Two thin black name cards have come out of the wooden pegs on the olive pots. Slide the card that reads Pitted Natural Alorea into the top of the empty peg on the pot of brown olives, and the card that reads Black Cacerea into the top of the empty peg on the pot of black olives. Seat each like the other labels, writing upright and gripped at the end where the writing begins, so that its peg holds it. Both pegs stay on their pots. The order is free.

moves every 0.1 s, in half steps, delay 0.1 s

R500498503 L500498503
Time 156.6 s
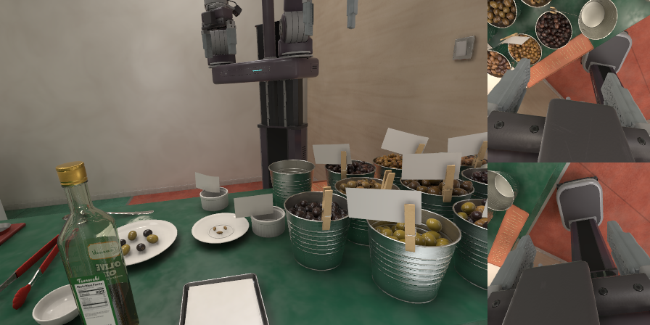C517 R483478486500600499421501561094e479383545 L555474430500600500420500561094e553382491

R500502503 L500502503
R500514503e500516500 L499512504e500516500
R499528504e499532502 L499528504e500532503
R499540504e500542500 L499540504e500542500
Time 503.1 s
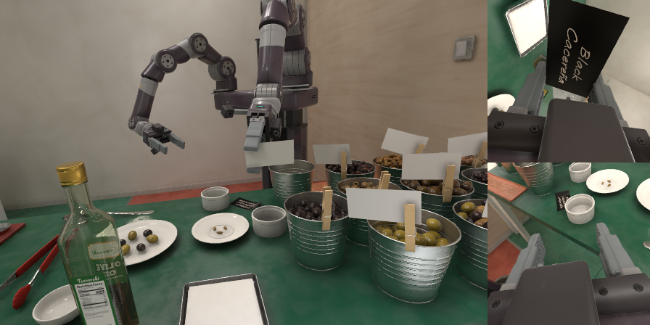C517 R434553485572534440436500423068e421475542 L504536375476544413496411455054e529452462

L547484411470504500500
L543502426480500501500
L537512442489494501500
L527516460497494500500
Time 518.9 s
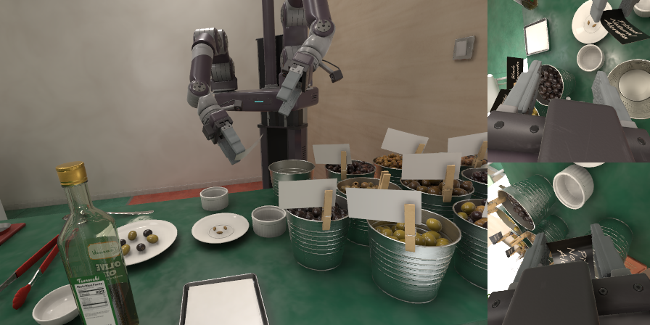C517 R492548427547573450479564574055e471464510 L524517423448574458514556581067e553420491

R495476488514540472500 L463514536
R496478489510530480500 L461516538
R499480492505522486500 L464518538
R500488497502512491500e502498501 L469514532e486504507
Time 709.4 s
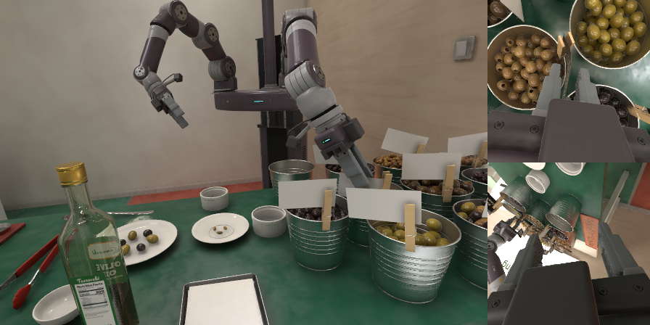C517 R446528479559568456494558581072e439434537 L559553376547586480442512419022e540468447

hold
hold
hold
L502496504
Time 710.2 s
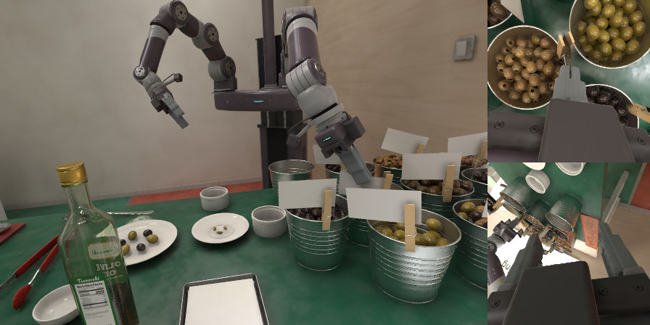C517 R446528479559568456494558581072e439434537 L559552376546587480441512420000e540467447

L500488503503502500500
L500486500503500500500
L498486499506500500500
L500488500
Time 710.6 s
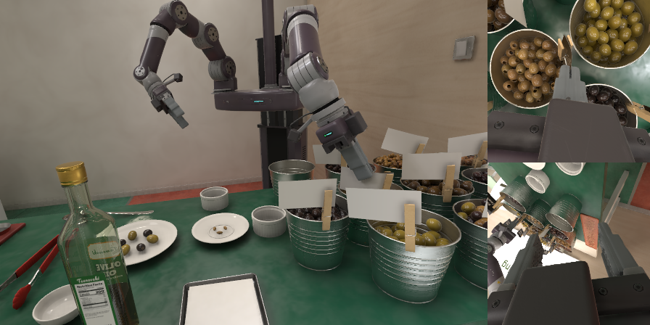C517 R446528479559568456494558581072e439434537 L559549376546587482440515421000e541467447

L500492503
hold
hold
hold
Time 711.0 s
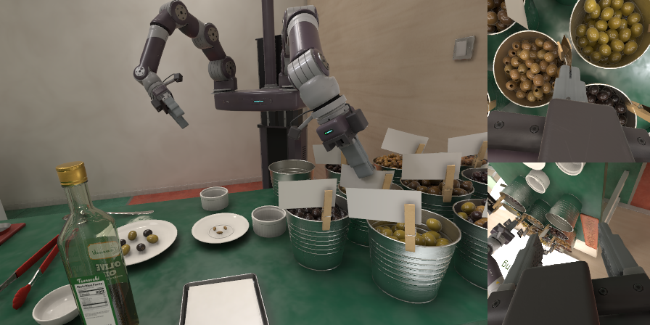C517 R446528479559568456494558581072e439434537 L559548376546587483440516421000e541467447

hold
hold
hold
hold
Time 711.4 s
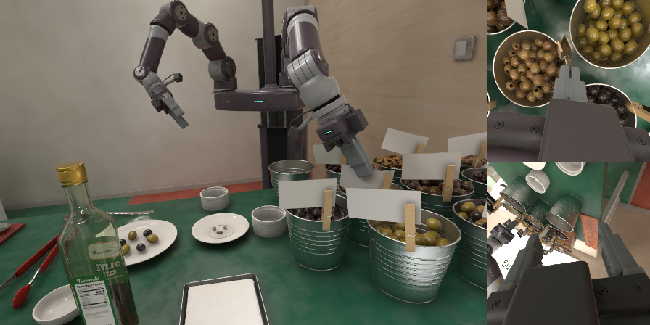C517 R446528479559568456494558581072e439434537 L559548375546587483440516421000e541467447

hold
L500494503
L500492500
hold
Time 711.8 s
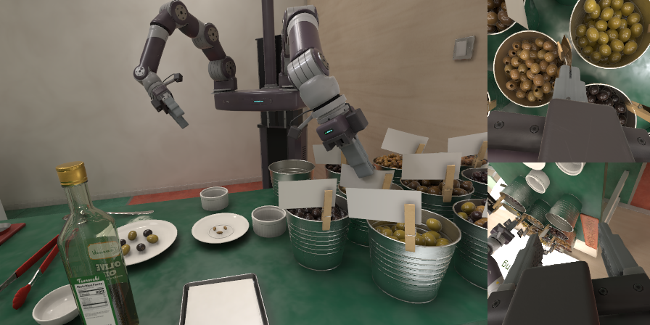C517 R446528479559568456494558581072e439434537 L559548375546587483440516421000e541467447

L500498503
hold
hold
hold
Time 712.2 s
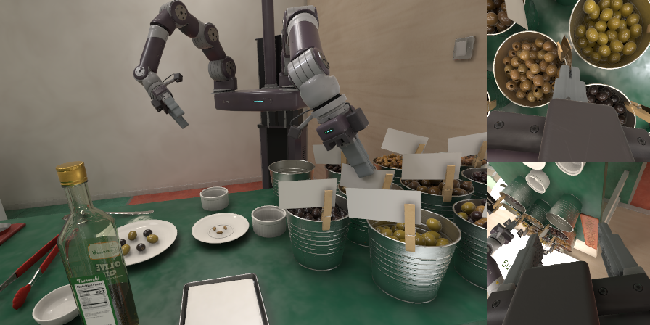C517 R446528479559568456494558581072e439434537 L559548375546587483440516421000e541467447

L500496503
hold
L500494503
hold
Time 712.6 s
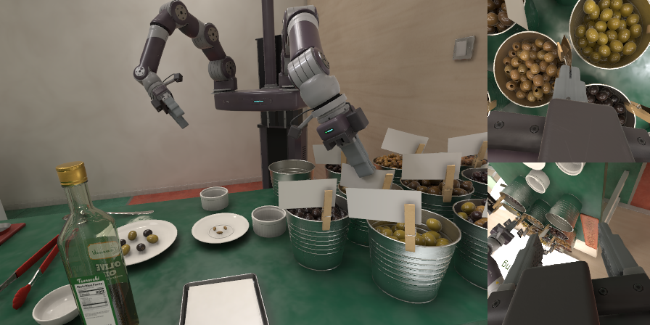C517 R446528479559568456494558581072e439434537 L559548375546587483440516421000e541467447

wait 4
L500496503
hold
hold
L500496503
hold
hold
hold
L500496503
L500494503
hold
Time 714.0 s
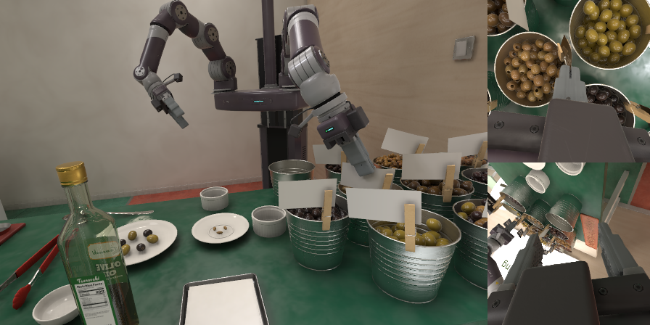C517 R446528479559568456494558581072e439434537 L560547375546587483440516421000e541467447

hold
hold
hold
hold
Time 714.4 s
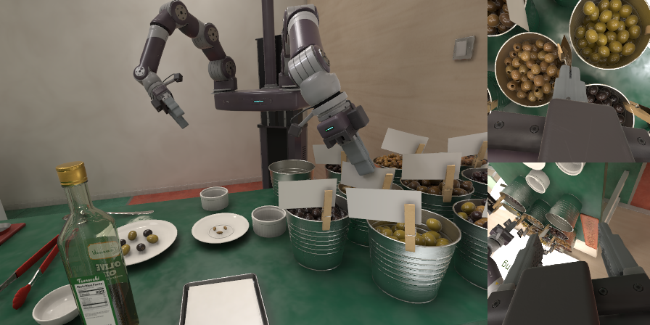C517 R446528479559568456494558581072e439434537 L560547375546587483440516421000e541466447

L499498504500500500522
hold
hold
hold
